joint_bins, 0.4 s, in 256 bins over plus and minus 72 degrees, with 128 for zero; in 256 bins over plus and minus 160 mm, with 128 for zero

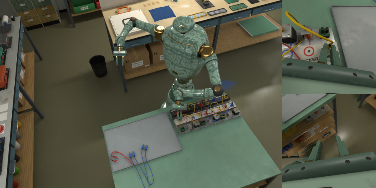R joints 95 92 -91 116 -93 54 -30, 460 -378 240, 57 41 -71, 58 -82 -1, 40. L joints 65 50 -86 111 56 -111 141, 510 315 68, 56 45 -70, 62 -79 -2, 10. Torso joints 389. Base. Camera 1383 877 1640, -43 -48 -77, -66 74 -9

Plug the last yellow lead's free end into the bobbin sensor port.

128 127 128 128 128 128 128 92 127 127 128 125 127 132 125 1 128 128 128 128
